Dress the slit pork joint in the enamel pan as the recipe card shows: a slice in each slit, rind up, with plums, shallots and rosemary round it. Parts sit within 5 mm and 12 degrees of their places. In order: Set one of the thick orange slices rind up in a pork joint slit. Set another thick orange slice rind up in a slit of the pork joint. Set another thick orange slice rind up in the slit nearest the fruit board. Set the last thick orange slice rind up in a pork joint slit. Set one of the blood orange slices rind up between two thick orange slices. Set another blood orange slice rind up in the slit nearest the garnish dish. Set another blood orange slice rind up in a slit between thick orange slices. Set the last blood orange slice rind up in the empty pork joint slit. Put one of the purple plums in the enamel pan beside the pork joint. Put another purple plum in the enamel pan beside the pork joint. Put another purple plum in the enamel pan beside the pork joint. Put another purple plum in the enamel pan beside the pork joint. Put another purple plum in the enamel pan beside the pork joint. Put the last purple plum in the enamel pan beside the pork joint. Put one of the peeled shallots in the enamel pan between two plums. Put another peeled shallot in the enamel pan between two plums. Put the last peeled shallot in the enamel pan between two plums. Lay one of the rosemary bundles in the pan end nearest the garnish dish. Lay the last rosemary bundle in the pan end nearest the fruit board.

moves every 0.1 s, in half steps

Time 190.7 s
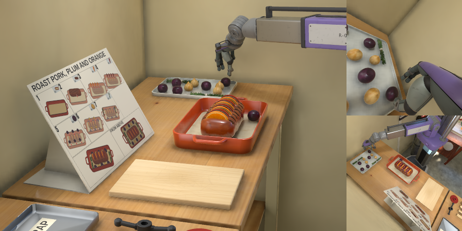C520 R547644788510598516457490590049t515516622i524580623m507580622r491531579l482532571e575595738

R501498497
hold
hold
hold
R502506499
R502516499
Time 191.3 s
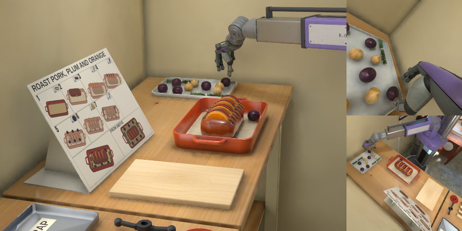C520 R547645788510598516457490590049t515516622i524580623m507580622r491531579l482532571e575595738

R502532499
R502542499
R502542499
R502532499
R502516499
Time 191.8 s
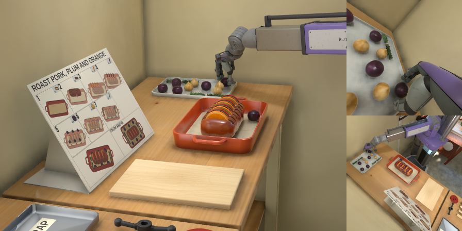C520 R547654788510598516457490590049t515516622i524580623m507580622r491531579l482532571e575603738

hold
R502498499
Rt500502500i500497500m500497500
Rt500503500i500495500m500496500
Rm500496500
Rt500503500i500495500m500496500
Ri500495500m500496500
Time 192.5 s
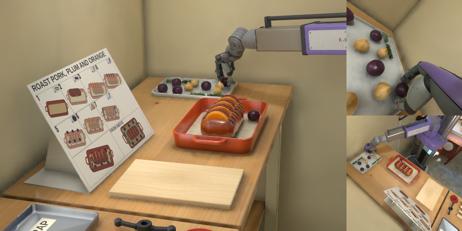C520 R547655787510598516457490590040t515519622i524574623m507575622r491531579l482532571e575604738

Ri500494500m500496500
Rt500503500i500494500m500496500
Rt500504500i500494500m500496500
Rt500499500i500498500m500496500
Rt500503500i500497500m500499500r500500499l501501500
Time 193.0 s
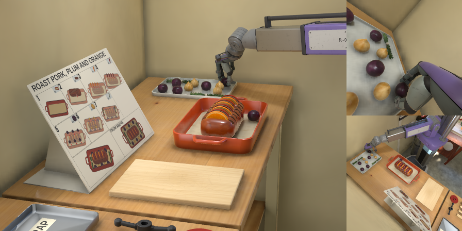C520 R547654787510598516457490590035t515519622i524568623m507571623r491531579l482532571e575604738

Rt500508498i499495499m500498499r500499496l501500497
Rt501509498l502499496
Rt501510498i499494499m500496499r500499496
Rr500499496l501499496
Rr500499496l501499496
Rr500499496l501499496
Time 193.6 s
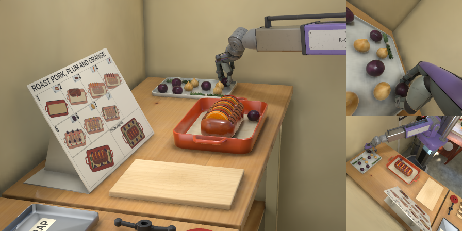C520 R547655787510598516457490590033t515521621i523567623m507570623r492530574l483531565e575604738

Rr500499496l501500497
R500496500r500499496
R499480498
R498460492r500500496l500501498
R501444463502502499500
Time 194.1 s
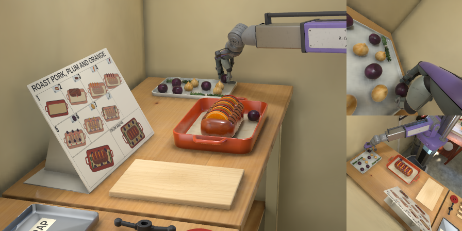C520 R546651787510598516457490589032t515521622i523567623m507570623r492529569l483530560e574601738

R505442429502508499500
R506450394500514500500r500500497
R508462373500520500500
R509470361500524500500
R510474358500526500500
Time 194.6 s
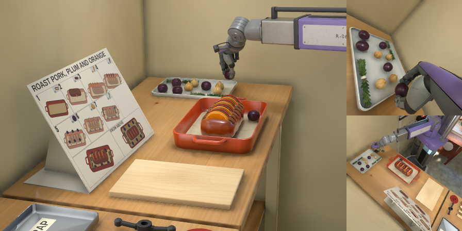C520 R548639758512598516471488595032t515521622i523567623m507570623r492529566l483531559e574591713

R510478358497526499500
R510480358497526499500
R511480360497526499500
R510480358500526500500
R510480358499526498500
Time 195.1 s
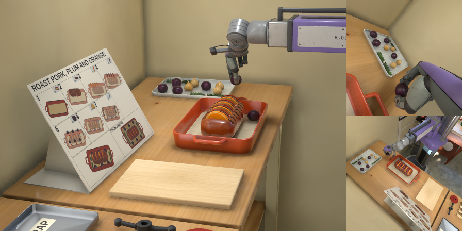C520 R550634723515598513492488599032t515521622i523567623m507570623r492529566l483531559e572587682

R510480358497526499500
R511480360497526499500
R509480361497526499500
R509484361497526499500
R511490360497526499500
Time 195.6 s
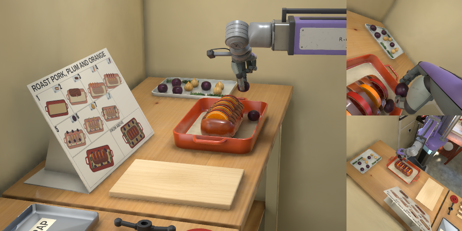C520 R552630687517598509514488598032t515521622i523567623m507570623r492529566l483531559e569583655

R509508365497520499500
R508528380497512499500
R506544415
R506548451
R503544480
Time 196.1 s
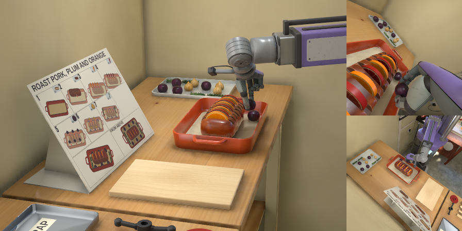C520 R554638665518598508521488597032t515521622i523567623m507570623r492529566l483531559e568589635

R501530493
R502514499
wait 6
R501500502
hold
hold
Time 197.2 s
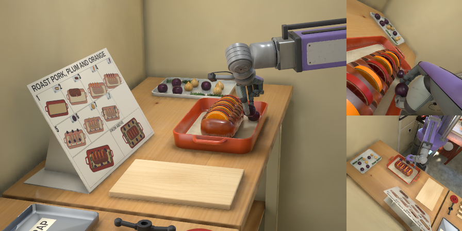C520 R554641665518598507521489597032t515521622i523567623m507570623r492529566l483531559e568592635

hold
R503506501500510500500
R504514500499516498500
R503526501499514498500
R503534501
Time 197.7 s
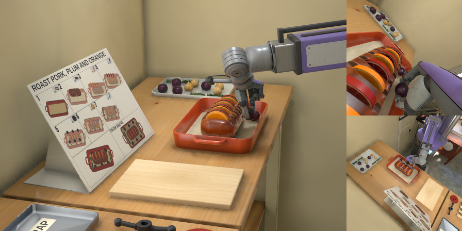C520 R554645664519598505529489595032t515521622i523567623m507570623r492529566l483531559e565595635

R501538502
R503538501
R501530502
R501520502t501506499i500496499
R503512501t500502500i500499500m500499500r500500499
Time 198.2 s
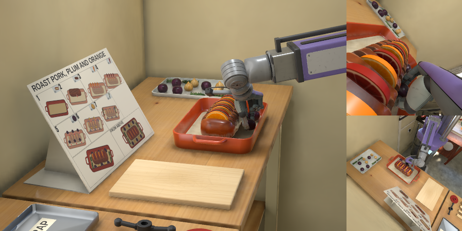C520 R554653664519598505529489595033t515521622i524567623m507570623r492529566l483531559e565602636

Rt500499500i500501500m500501500r500500501
R501502502r499500500
Rt500499500i500501500m500501500r500500499
R501500502i500501500m500501500r500500499
R502500499t500497500i500503500m500503500
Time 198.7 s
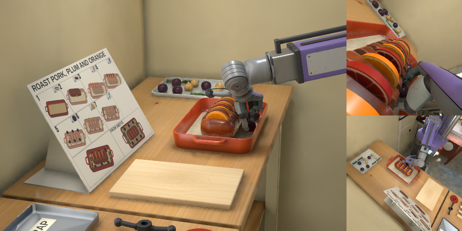C520 R554654664519598505529489595036t515519622i524569623m507572623r492529567l483531559e565602636

Rt500494500i500507500m500507500r500500503l500500502
R503498501t500493500i500511500m500508500r499501507
Rt500496500l500499506
R501498502t500499500r499502507l499501507
Rt500502500l499501507
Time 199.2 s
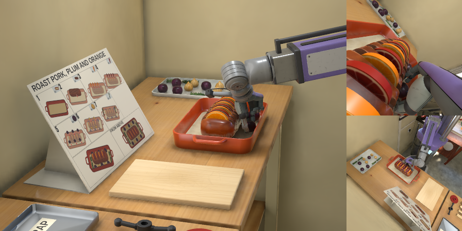C520 R554654664519598505529489595052t515513622i524580623m507580623r491530575l482531565e565602636

Rr500501503l500502506
Rr500501502
R503490501
R503474501l500500502
R503446501
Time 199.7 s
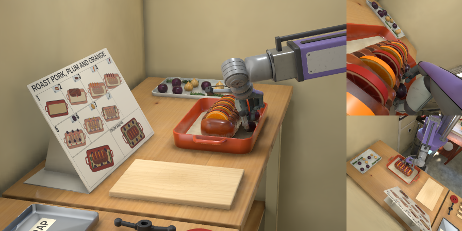C520 R554652664519598505529489595051t515515622i524581623m507580623r491532579l482532570e565601636

R501416502
R497398520i500502499
R491396550i500500499
R482420589498500501500i500499500
R475458618496498502500
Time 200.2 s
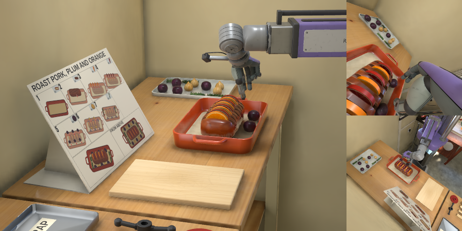C520 R552630673519598504529490595051t515515622i524581623m507580623r491532579l482532570e564583643

R470490637
R468508642498498501500
R468516642498498501500
R470518641496498502500
R468520642497498504500
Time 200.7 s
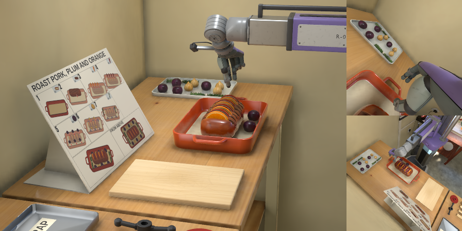C520 R543632710518598500528495596050t515515622i524580623m507580623r491532579l482532570e555583672

R468520642499496503500
R470520641498496501500
R470520641498498501500
R468520642497498504500
R470520641497498504500
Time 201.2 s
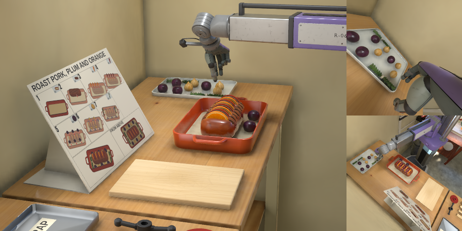C520 R535637745517598497526498597050t515515622i524580623m507580623r491532579l482532570e546586704

R470520639
R470522634498498501500
R474524616
R482524589
R489522560
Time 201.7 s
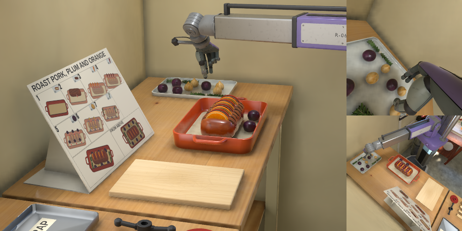C520 R528643773517598495525500597050t515515622i524580623m507580623r491532579l482532570e538590732

R494518535501500502500
R498512517
hold
hold
hold
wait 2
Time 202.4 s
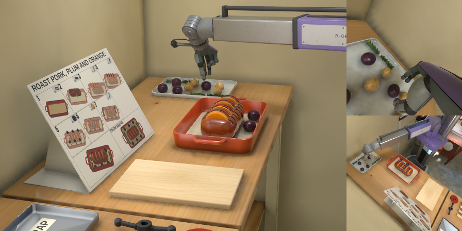C520 R527645776516599496525500597050t515515622i524580623m507580623r491532579l482532570e536593736

R503510501
R504522503
R504534503
R503540501
R502538499
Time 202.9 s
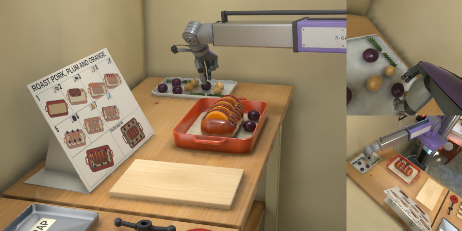C520 R528651777516599496525500597050t515515622i524580623m507580623r491532579l482532570e536599736

R504530498
R504514498
hold
hold
Rt500503500m500497500
Rt500504500i500498500m500495500
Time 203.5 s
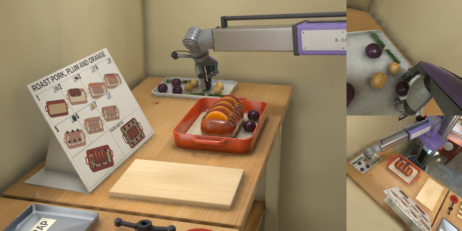C520 R528656776516599496525500597050t515515622i524580623m507580623r491532579l482532570e537602736

hold
Rm500495500
Rt500502500i500498500m500495500
Ri500498500m500495500
Rt500502500i500495500m500495500
